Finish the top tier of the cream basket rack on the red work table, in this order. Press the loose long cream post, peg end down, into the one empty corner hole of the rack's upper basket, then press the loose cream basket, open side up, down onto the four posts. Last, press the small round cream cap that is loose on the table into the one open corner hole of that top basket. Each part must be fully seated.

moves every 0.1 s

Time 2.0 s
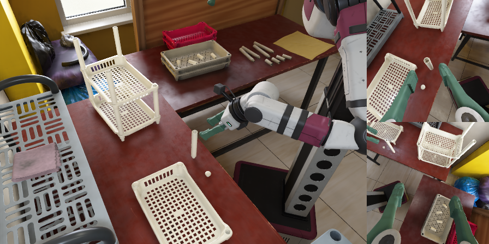C543 R515594512461586467437501578100e570591549 L518651401441577525539500592050e598604350

hold
L497507501
L492517503
L487525505
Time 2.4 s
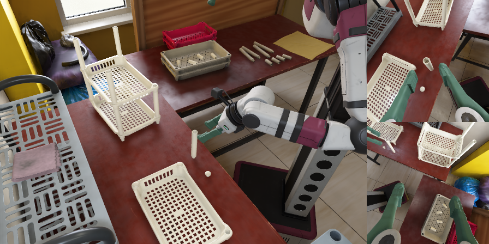C543 R515594512461586467437501578100e570591548 L516657402441577525539500592050e598607353

L484528507
R500501500 L486525506500499500500
L488518505
L490513504
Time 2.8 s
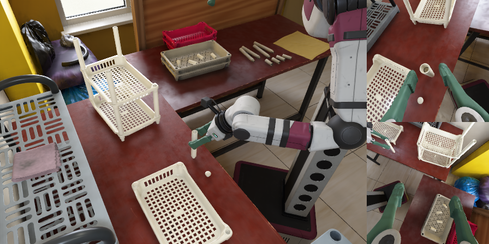C543 R515594512461586467437501578100e571592548 L510666404441577525539500592050e596614363

L493510503
L495506502
L498503501
hold
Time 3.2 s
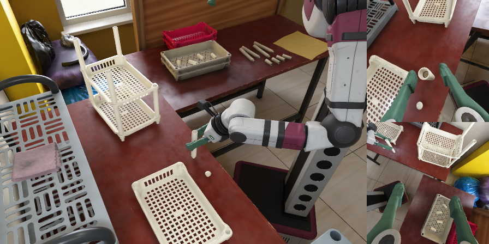C543 R515594512461586467437501578100e571592548 L508669405441577525539500592050e594616366

L501500500500500500460
L501499500500500500460
L500499500500500500460
hold
L500500500500500500460
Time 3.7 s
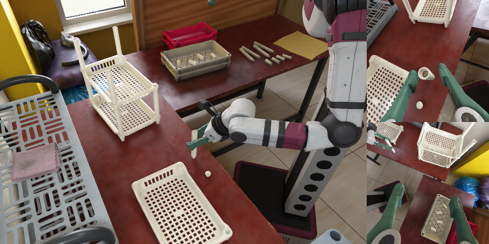C543 R515594512461586467437501578100e571592548 L508669405441577525539500592042e594616366

L500500500500500500460
L500500500500500500467
hold
hold
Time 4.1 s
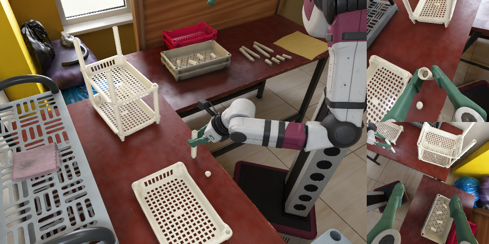C543 R515594512461586467437501578100e571592548 L508669405441577525539500592017e594616366

hold
hold
hold
hold
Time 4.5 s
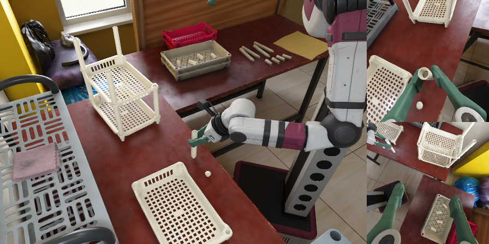C543 R515594512461586467437501578100e571592548 L508669405441577525539500592016e594616366

hold
L497486503500501500500
L493472508500502500500
L488463515500504500500
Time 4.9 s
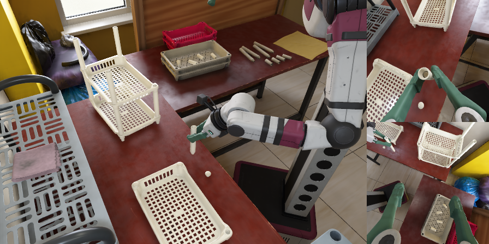C543 R515594512461586467437501578100e571592548 L507663407441577525540500592016e592615364

L483460522501506499500
L479460526501507499500
L477461528501507499500
L476463530501507499500
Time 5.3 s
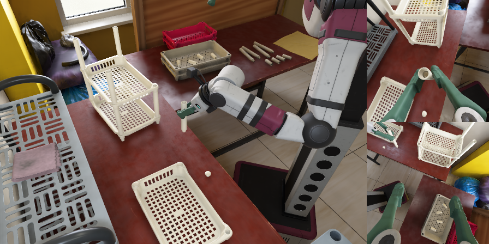C543 R515594512461586467437501578100e571592548 L498645418445577532549499587016e576615365

L475464531500507499500
L475466532500507500500
L475467533501507500500
L474468533500508501500
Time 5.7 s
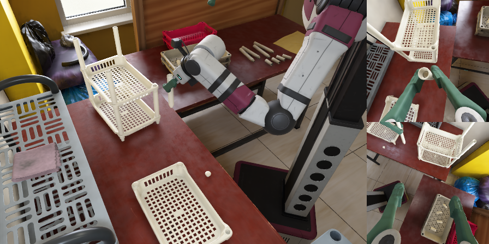C543 R515594512461586467437501578100e571592548 L487630432449577538558498582016e556613375

L473470533500508501500
L475477532500507501500
L479483528500506501500
L486493520500504501500
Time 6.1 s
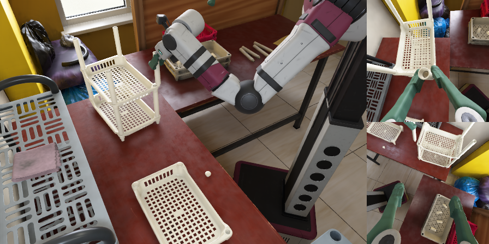C543 R515594512461586467437501578100e571592548 L476619446453577543567499575016e541608389

L492502511
L496504504
L499502500
hold
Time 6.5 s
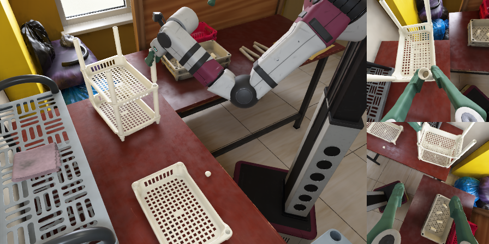C543 R515594512461586467437501578100e570592548 L474620449453577544568499574016e540608392

L500501500
hold
hold
hold
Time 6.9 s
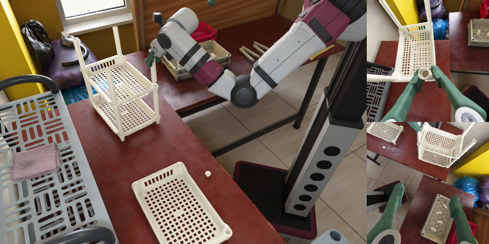C543 R515594512461586467437501578100e570592548 L474621449453577544568499574016e540608392

hold
L501501500
L501504500500500499500
L500505500
L500505500
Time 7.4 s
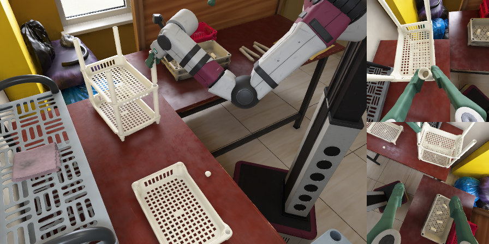C543 R515594512461586467437501578100e571592548 L474622449454577544568499574016e540608392

L500504500
L500504500
L500505500
L500505500
